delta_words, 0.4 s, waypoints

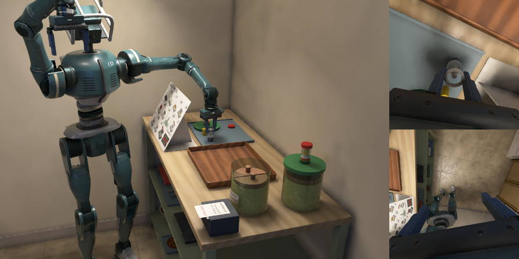R -447 248 1367, 0 100 0, -78 0 -63, 110. L 91 784 1923, 1 100 0, -91 0 -42, 35. Base. Camera 1721, 0 38 93, 100 0 0

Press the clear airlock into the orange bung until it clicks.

L left 1 up 41 away 8 cw 2 close 7 B500500500
